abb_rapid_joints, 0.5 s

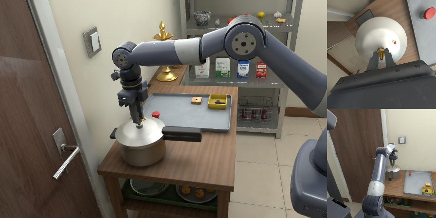R joints -15 59 34 0 88 -169, 668 166 1006, 0 0 -100, 8 -100 0, 20. Torso joints 505. Base. Camera 167 746 1486, 48 -71 -52, -86 -51 -10
MoveAbsJ [-15.2,58.6,33.9,-0.1,87.5,-169.4], vmax, fine, tool0;
g_MoveTo 20.5;
Set_torso [504.7];
Set_base [0.0,0.0,0.0];

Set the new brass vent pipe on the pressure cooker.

MoveAbsJ [-15.2,59.0,34.2,-0.1,86.9,-169.4], vmax, fine, tool0;
g_MoveTo 0.0;
Set_base [0.1,-0.1,0.0];
